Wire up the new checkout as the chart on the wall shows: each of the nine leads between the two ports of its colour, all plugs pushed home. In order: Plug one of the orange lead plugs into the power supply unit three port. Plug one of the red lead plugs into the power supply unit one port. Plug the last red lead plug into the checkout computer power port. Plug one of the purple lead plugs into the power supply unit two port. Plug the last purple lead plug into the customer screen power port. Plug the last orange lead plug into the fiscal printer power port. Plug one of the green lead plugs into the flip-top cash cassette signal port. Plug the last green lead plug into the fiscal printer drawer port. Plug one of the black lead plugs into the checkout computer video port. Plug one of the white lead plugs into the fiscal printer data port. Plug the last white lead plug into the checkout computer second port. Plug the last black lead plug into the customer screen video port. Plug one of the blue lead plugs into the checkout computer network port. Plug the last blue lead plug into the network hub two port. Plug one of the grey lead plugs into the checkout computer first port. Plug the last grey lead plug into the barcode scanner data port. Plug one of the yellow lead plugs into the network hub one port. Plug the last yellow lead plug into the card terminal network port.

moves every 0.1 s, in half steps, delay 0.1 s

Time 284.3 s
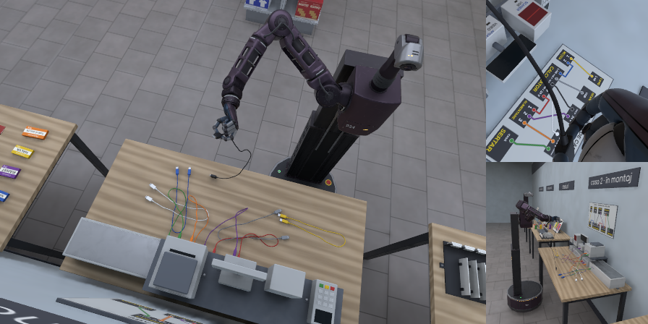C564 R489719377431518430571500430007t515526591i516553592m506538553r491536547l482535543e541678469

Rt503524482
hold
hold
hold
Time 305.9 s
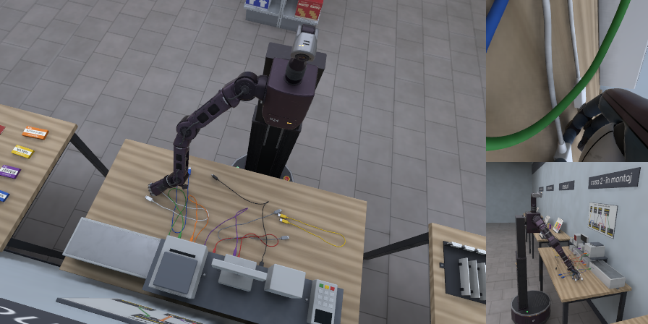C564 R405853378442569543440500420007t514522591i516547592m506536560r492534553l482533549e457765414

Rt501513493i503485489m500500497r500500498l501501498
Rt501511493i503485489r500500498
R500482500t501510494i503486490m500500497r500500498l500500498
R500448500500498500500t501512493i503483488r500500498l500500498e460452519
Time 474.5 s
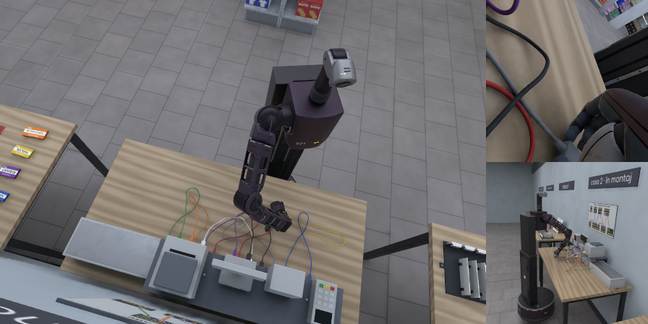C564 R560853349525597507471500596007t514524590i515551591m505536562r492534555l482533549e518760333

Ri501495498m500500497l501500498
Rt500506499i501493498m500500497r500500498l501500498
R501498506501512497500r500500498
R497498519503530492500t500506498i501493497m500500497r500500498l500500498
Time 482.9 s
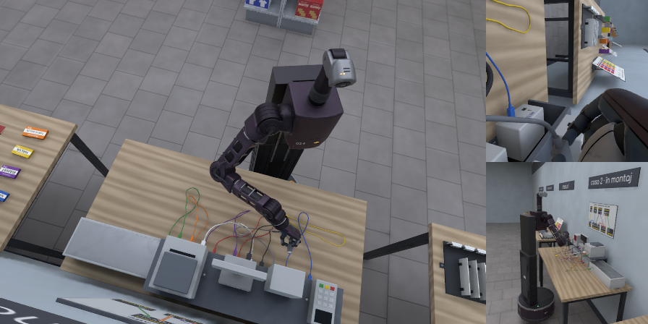C564 R563801295493570429600500490006t516524592i515548594m505537553r492533549l482533544e496779371

R493514459500528500500e543524499
R496512471498520501500e532516499
R498508481498512501500e522510499
R500504491500506500500e511504500
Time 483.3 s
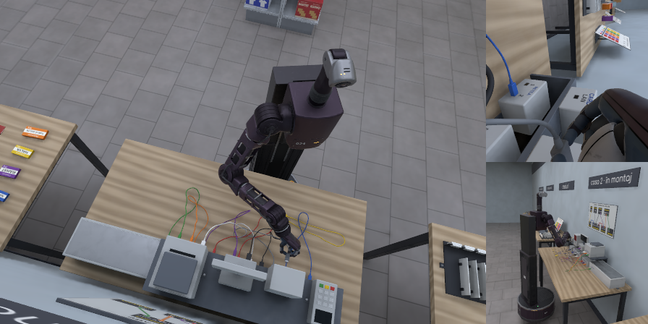C564 R562803288483570430597500476006t516524592i515548594m505537553r492533549l482533544e503783371

hold
R501498502
hold
Rt500523484m500501499r500501499l500501499
R503500501
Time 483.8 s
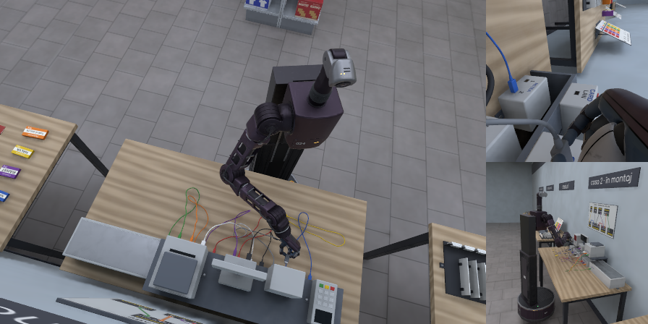C564 R561803288482570431597500475006t516524592i515548594m505537553r492533549l482533544e504783371

R503502501
R501516497501498502500
R499530494505498502500t500523484r499501499l500501500
R499538487508496503500
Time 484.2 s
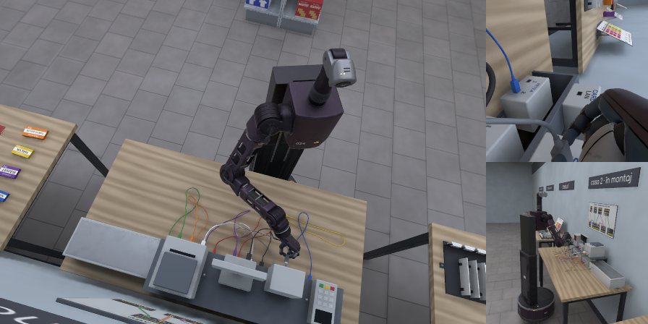C564 R561806287482570431597501475006t516524592i515549594m505538553r492534548l482534543e504783371

R498538486508496503500
R497530482
R496516480502498499500
R497506484
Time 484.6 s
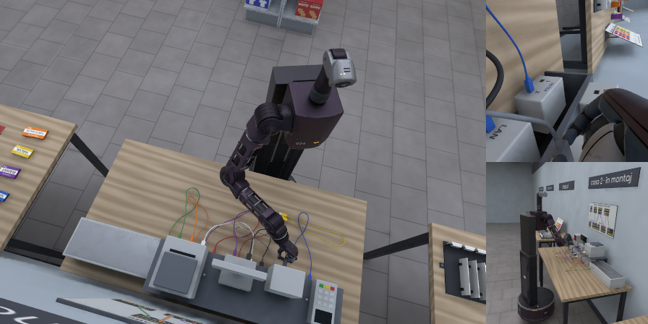C564 R560813283482573434597503478006t515525592i515549594m505538553r491535547l482535543e504782367

R500500489
R501498493
R501498493
R499498492
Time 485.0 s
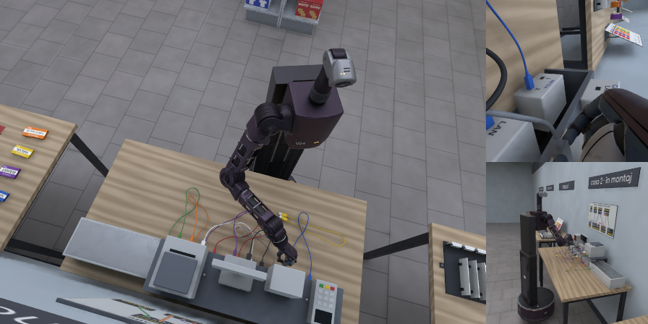C564 R560813282483573434597503478006t515525592i515549594m505538553r491535547l482535543e504781366

R498498490
R495498489
R494498487
hold
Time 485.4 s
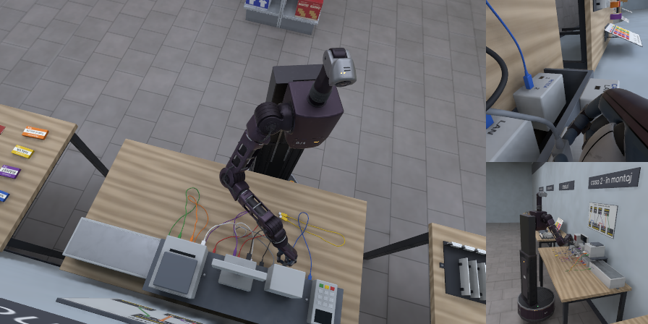C564 R560813281483573434598503478006t515525591i515549594m505538553r491535547l482535543e503781365

hold
Rt500522485i506473475r500501499l500501499
R497500488
hold
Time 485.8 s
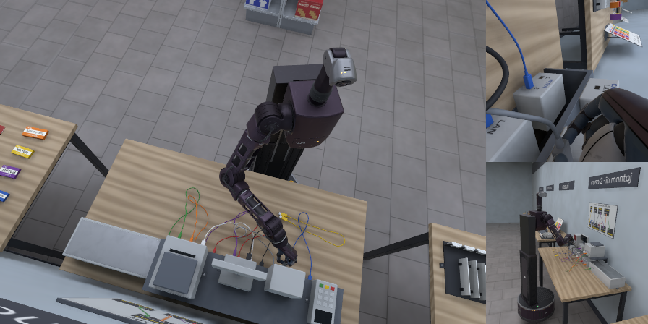C564 R559812281483573434598503478006t515525591i516549593m505538553r491535547l482535543e503780365

R496500486
R495500483
R492500477
R492500475
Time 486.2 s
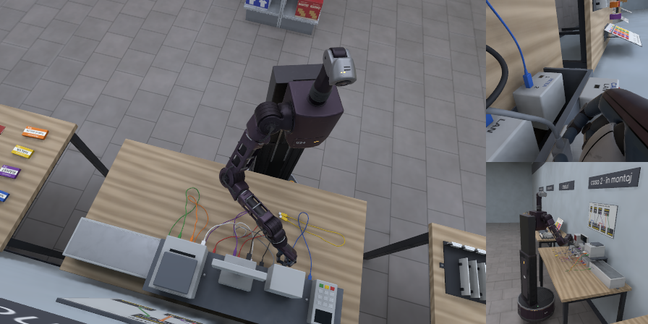C564 R559812281483573434598502478006t515525591i516549593m505538553r491536546l481536542e503780365

R492500475
hold
hold
Rt503522485i506473478
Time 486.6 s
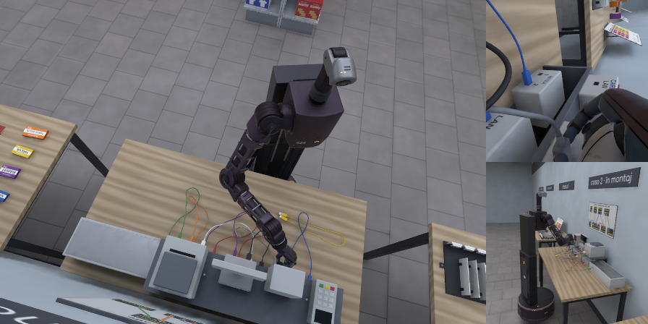C564 R559812279483573434598502478006t515525591i516550593m505538553r491536546l481536542e503780364

hold
R496502486t502518491i504478485
R498502496t499507497i501491496
R502500504t499499500i501501500
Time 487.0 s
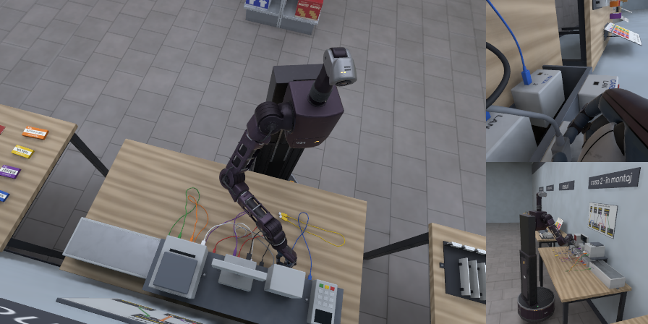C564 R559812279483573433598503478006t516525591i515550593m505538553r491536546l481536542e503780364

R502500506t499497500i501503500
Rt499496500i500504500
hold
R504496505t499500500
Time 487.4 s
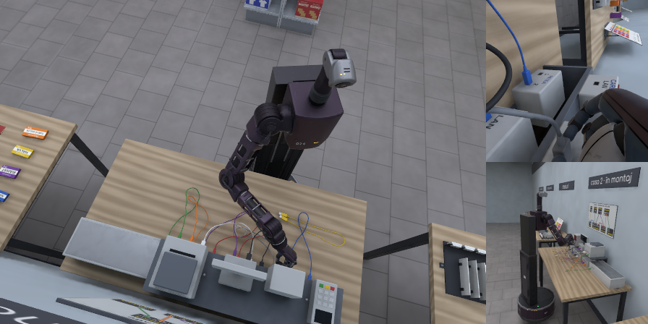C564 R559812280483573434597503478012t515522591i516553593m505538553r491536546l481536542e503780364

R510476522t500502500i500502499m500499503r500499503l500498502
R514454546t500503500i500501499m500500505l500499502
R522444580m500500505r500499506l500499504
R528446605t499502499i499499499m500500505r500499504l501499502
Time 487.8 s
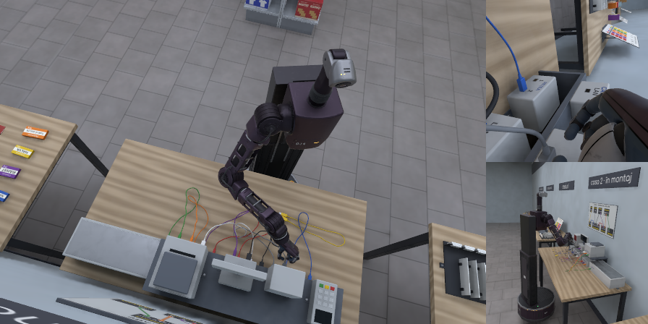C564 R561805288483573434598503478010t515524591i515555592m505537557r491534550l481534545e502781369

R531460617m500500504l501499504e503524566
R531478613m500499504r500500502l501499503e509524570
R527492593r500500502l500499503e510520563
R521498569e508514549
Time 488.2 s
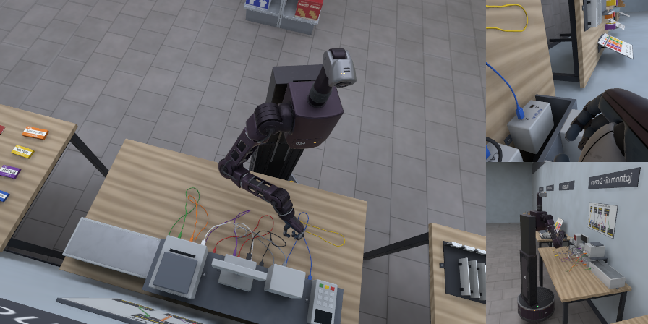C564 R567799311483573433597502478008t514525590i515554592m505536562r492534554l482533549e502785382

R513500540m500500501r500500502l500500501e504508529
Re501502513
hold
hold
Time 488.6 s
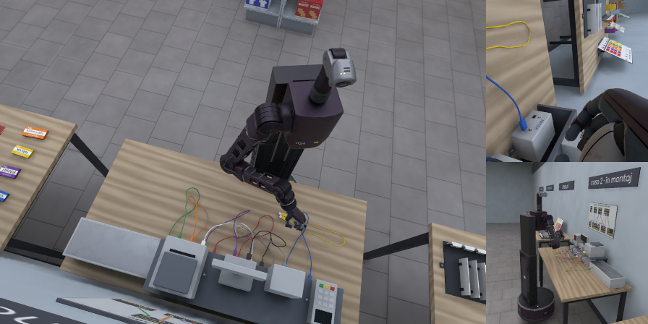C564 R568799315483573433597503478008t514525590i515554592m505536562r492534555l482533550e503786385

hold
hold
B500501501
B500507506
B501519516
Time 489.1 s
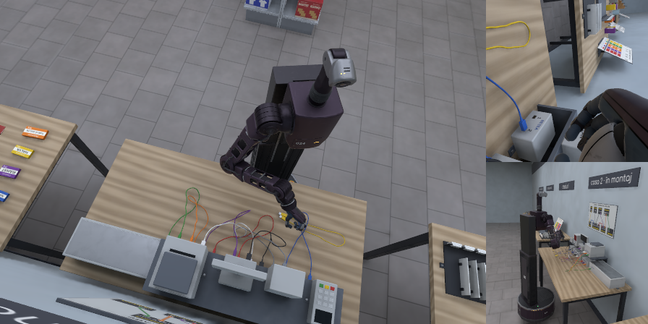C564 R569799315484573433598502478008t514525590i515554592m505536562r492534555l482533550e505786385

B502533528
B502545538
B502554545
B501560550
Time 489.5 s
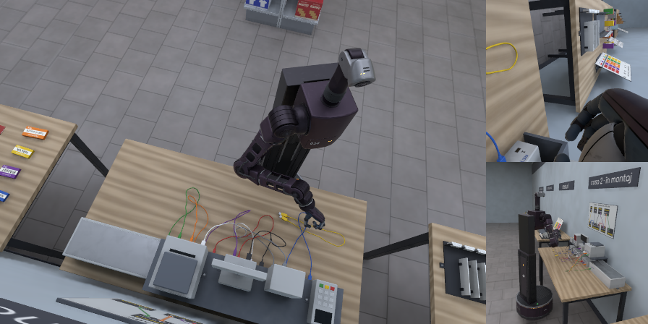C564 R599799316490573432599503489008t514525590i515554592m505536562r492534555l482533550e527787379

B501562552
B501561551
B501556547
B501549541
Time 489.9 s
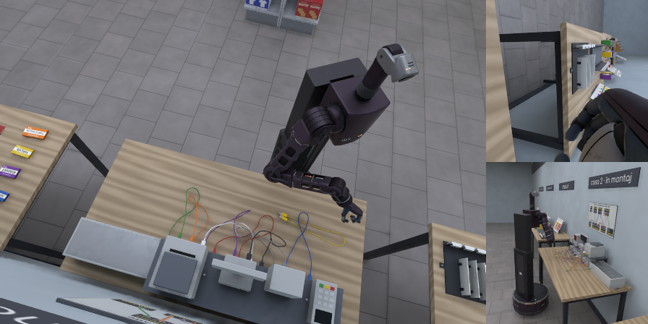C564 R643799326502573431600503505008t514525590i515554592m505536562r492534555l482533550e558786376

B502537532
B501524521
B501511509
hold
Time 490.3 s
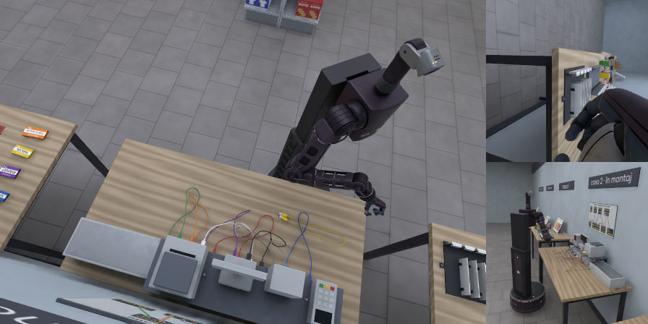C564 R657799330505573432599503511008t514525590i515554592m505536562r492534555l482533550e572786376

hold
hold
hold
hold
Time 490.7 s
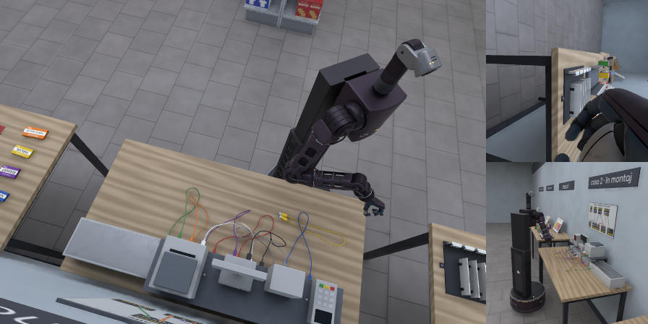C564 R656799330505573432599503511008t514525590i515554592m505536562r492534555l482533550e572786376

R476510506506506489500
R447522508510514474500
R426528510516524462500
R424528511521528458500
